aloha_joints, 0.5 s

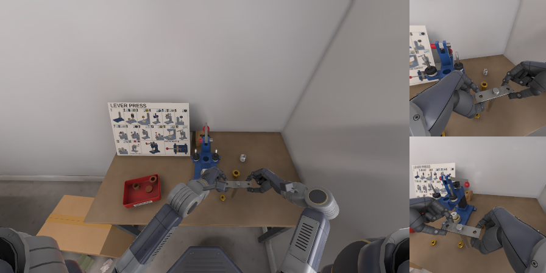R joints 49 -12 -14 115 48 -86 -16, 374 -177 163, 2 66 -75, 100 -3 0, 11, tips 15 29 124, 15 64 125, 6 45 62, -10 43 56, -22 42 51. L joints -43 -5 2 111 0 -54 53, 376 -83 167, 0 -62 -78, -100 1 -1, 12, tips 15 -28 124, 15 -63 126, 7 -45 63, -10 -43 56, -22 -42 51. Torso joints 653. Base. Head 0 49. Camera 111 -1 752, 66 0 -75, 0 -100 0
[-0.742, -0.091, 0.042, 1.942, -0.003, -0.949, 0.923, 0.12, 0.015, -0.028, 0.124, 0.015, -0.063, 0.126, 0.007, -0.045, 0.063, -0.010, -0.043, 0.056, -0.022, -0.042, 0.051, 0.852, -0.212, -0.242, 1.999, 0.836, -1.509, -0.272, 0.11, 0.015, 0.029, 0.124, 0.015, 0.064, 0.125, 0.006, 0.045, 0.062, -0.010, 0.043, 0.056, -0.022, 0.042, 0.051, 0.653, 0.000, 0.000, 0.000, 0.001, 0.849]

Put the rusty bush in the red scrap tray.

[-0.711, -0.245, 0.269, 2.068, 0.290, -0.942, 0.643, 0.00, 0.017, -0.045, 0.119, 0.018, -0.045, 0.120, 0.007, -0.045, 0.063, -0.010, -0.043, 0.055, -0.022, -0.042, 0.051, 0.732, -0.348, -0.404, 2.093, 0.680, -1.306, -0.132, 0.00, 0.017, 0.045, 0.119, 0.017, 0.048, 0.120, 0.006, 0.045, 0.062, -0.010, 0.044, 0.056, -0.021, 0.041, 0.051, 0.653, 0.000, 0.000, 0.000, 0.001, 0.848]
